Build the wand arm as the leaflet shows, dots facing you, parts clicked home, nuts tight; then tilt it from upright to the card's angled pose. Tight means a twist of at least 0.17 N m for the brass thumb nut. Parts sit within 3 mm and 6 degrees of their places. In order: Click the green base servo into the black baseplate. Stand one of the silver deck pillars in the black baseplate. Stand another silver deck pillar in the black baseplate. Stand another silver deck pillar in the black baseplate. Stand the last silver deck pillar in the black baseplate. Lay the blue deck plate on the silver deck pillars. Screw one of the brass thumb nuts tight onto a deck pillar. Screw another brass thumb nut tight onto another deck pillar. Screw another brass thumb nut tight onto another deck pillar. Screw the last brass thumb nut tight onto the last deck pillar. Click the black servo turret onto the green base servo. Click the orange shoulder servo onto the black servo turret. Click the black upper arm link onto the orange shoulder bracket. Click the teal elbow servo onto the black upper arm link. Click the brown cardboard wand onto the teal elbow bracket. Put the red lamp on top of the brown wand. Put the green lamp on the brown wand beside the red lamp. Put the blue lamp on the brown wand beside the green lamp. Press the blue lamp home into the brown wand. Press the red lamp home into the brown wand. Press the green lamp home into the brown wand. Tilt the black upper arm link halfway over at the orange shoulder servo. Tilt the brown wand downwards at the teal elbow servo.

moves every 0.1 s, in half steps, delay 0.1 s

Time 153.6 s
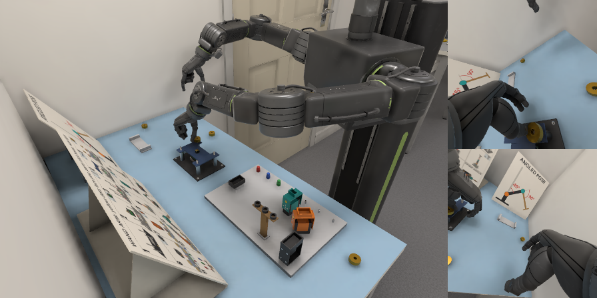C535 R467601500500600500404500471042t513502605i512576606m505537562r492534556l482533550e537563565 L466625449501600500591500459020t501477602i520445605m506444605r491464547l482465543e529566378

L545494481500446500500t516507503
L528498460500446500500t511515504
L506500450500448500500t504517503
L482500453500448500500t500512501e496496513
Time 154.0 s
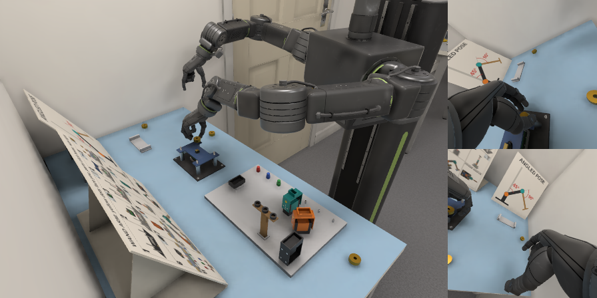C535 R468600500500600500404500471042t513502605i512576606m505537562r492534556l482533550e538563565 L471624447500600501599500488022t521478604i520444605m506444605r491464547l482465543e529564377

L467500468498450499500t498507501
L461498491498450499500t497502500
L462498508498450499500t496495500e486528567
L479498523499448502500t496487500
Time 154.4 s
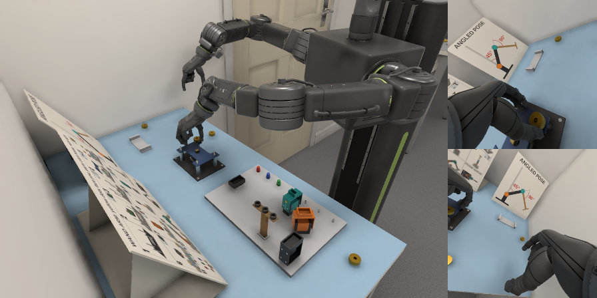C535 R468600500500600500404500471042t513502605i512576606m505537562r492534556l482533550e537563565 L467625442501600501599499516042t517499605i520444605m506444605r491464547l482465543e528564380

L500498531499452502500t500478500
L519498530499464502500t507472500e494500552
L531498521t510469499e499480525
Re500496500 L535498500t506472497e503474497
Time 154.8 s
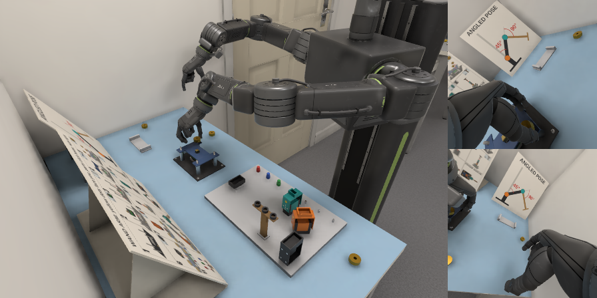C535 R467600500500600500404500471042t513502605i512576606m505537562r492534556l482533550e537563565 L467625447501600500592499539033t514490605i520444605m506444605r491464547l482465543e527567390

L537498479t502482496e502478480
L522496465t500490497e505482466
L506498458t496495498
L485498458t490498499
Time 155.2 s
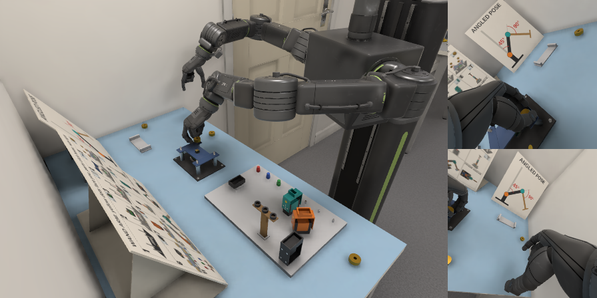C535 R467600500500600500404500471042t513502605i512576606m505537562r492534556l482533550e537563565 L471625445500600501591500541015t526472602i520444605m506444605r491464547l482465543e527563388

L468496464t487499500e502516486
L460498480t482495500e498526508
L461500499t479490499e495530526
L477500516t477484498
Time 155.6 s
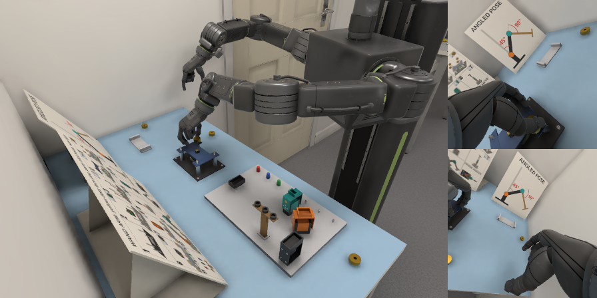C535 R468600500500600500404500471042t513502605i512576606m505537562r492534556l482533550e537563565 L467624443501600501591499541029t529486604i520444605m506444605r491464547l482465543e527565386

L501502527t478486497
Re502502501 L527500530t485494497e498496522
L540498522t492500499e500482506
L545498504t496507502e500478492
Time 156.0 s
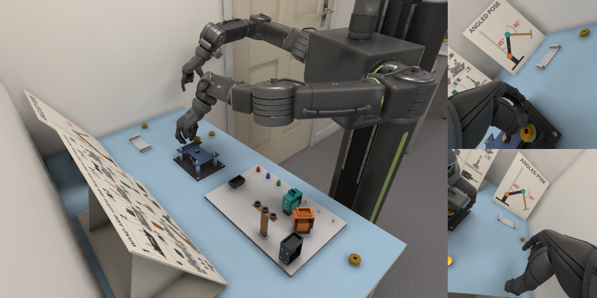C535 R467600499500600500404500471042t513502605i512576606m505537562r492534556l482533550e537562565 L466625445500600500591500541008t507464599i520444605m506444605r491464547l482465543e527567390

L541500487t497515504e502482478
L527500472t497523507e504484470
L514498464t496531509e505492468
L497498468t497537509
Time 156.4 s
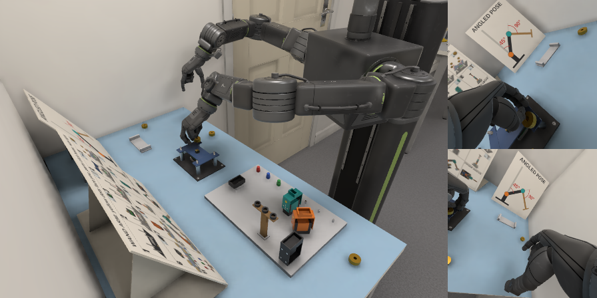C535 R467601500500600500404500471042t513502605i512576606m505537562r492534556l482533550e537562565 L470625443500600500591500541000t510457596i520444605m506444605r491464547l482465543e527563388

L477500479t501537506e499518496
L459502497t505512501i500499500m500499500r500500501l500500501e495532517
L460502516t505493500r500502503l500502502
L481500532t505485500m499499500r500501502l500501502
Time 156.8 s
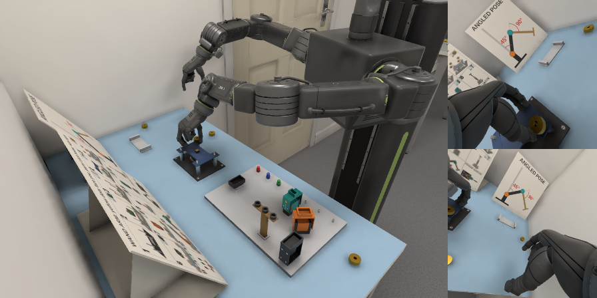C535 R468600500500600500404500471042t513502605i512576606m505537562r492534556l482533550e538562565 L467625441501600500591499541040t506496604i520443605m506443605r491464548l481465543e527565386

L501498540t511479500
L520500539t517479500r500500502l501500501e499496525
L533500530t522483500e498486514
L542500514t525492501l500500501e502478494
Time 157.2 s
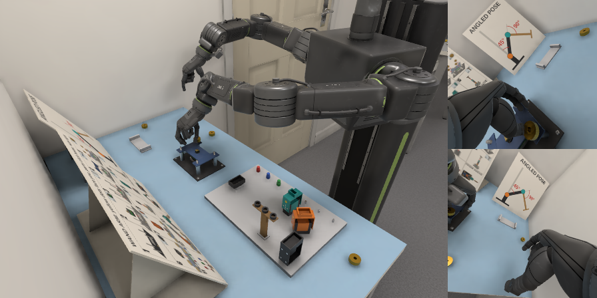C535 R467600499500600500404500471042t513502605i512576606m505537562r492534556l482533550e537562565 L466625444500600500592500540015t498471601i520443605m505443605r491465550l482466545e527567390

L540500497t522504503r500500502l500500501e503478480
L528500475t513513504l500500501
L513500462t505518505l500500501
L503500466t501521505
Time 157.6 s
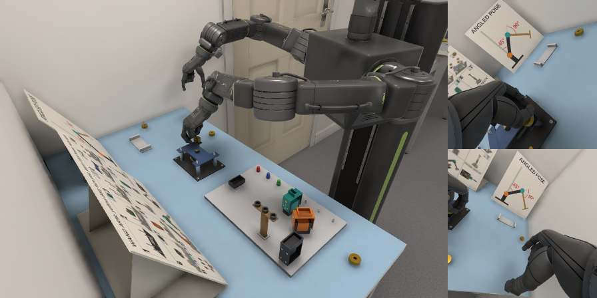C535 R467600500500600500404500471042t513502605i512576606m505537562r492534556l482533550e538563565 L471625445500600500592500540007t529462599i520443605m505443605r491465552l482466546e527563388

Lt496522506
L506502487t489522506
Lt484520505
Lt479517504
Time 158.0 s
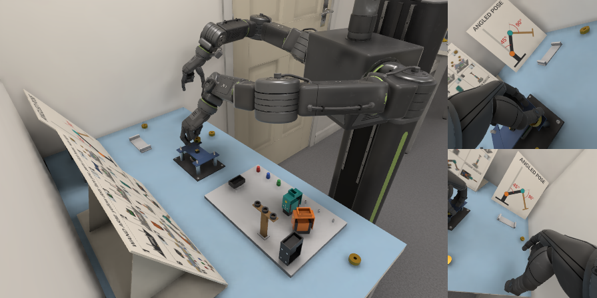C535 R467600500500600500404500471042t513502605i512576606m505537562r492534556l482533550e537562565 L471624442500600501591499541024t537480603i520443605m505443605r491465553l481466547e527563385

Lt480507502
Lt487499500
L495498496t492490499r500501501l501500501
L481498493t497488499r500500501
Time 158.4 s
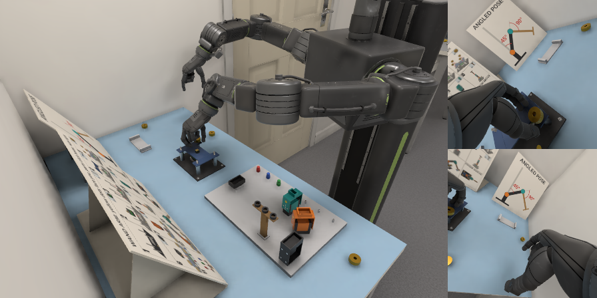C535 R467600499500600500404500471042t513502605i512576606m505537562r492534556l482533550e537562565 L471625441500600500591499541035t514491606i520443605m505443605r491465553l481466547e528563384

L468498495t500490499r500500502l500500501e496520513
L460498510t502494499l500500501e494532527
L470498525t504494500
L491500541t506494500r500501501
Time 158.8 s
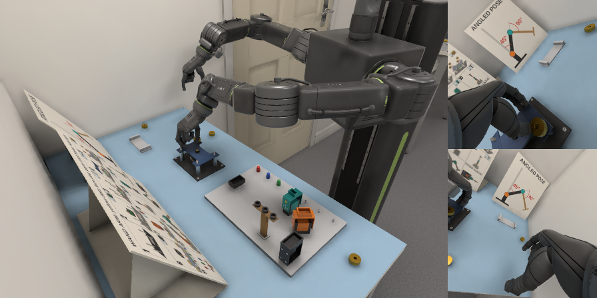C535 R468600499500600500404500471042t513502605i512576606m505537562r492534556l482533550e537562565 L466625441501600500591499541025t507481604i520443605m505443605r491465555l482466548e527565386

L515500542t507497500
L534500533t507501501e499490518
L544500512t505506501e501480496
L544500492t502510502e503474482
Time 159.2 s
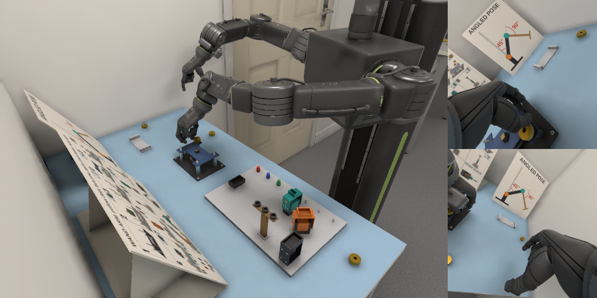C535 R467600500500600500404500471042t513502605i512576606m505537562r492534556l482533550e538562565 L467625447500600500591500541014t516469603i520443605m505443605r491466555l482466549e526567391

L534500474t498512502e504480470
L517500461t495511502
L497500460t493508501
L477500464t492502500
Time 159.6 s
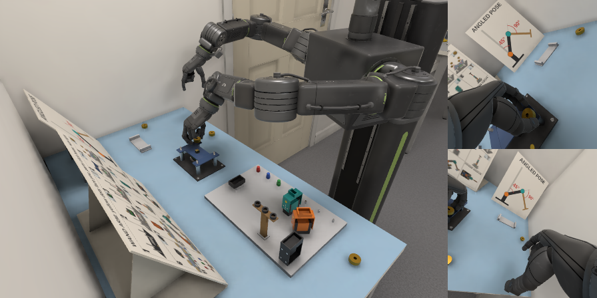C535 R468600500500600500404500471042t513502605i512576606m505537562r492534556l482533550e537562565 L472625444500600500591500540028t520484605i520443605m505443605r491466555l482466549e527563387

L464500482t491496500e499522502
L458500503t493491499e495530524
L468500524t498488499
L489498539t504487499
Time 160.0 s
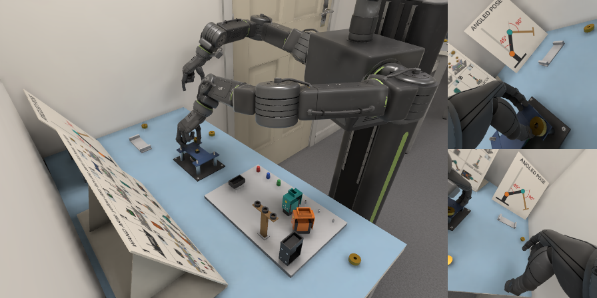C535 R468600500500600500404500471042t513502605i512576606m505537562r492534556l482533550e537563565 L466625441501600500591499541032t504487604i520443605m505443605r491466555l482466549e527566386

L513500541t509490500
L534500534t512495500e500490516
L543500516t510503502e500484500
L545502494t507510503e503476480
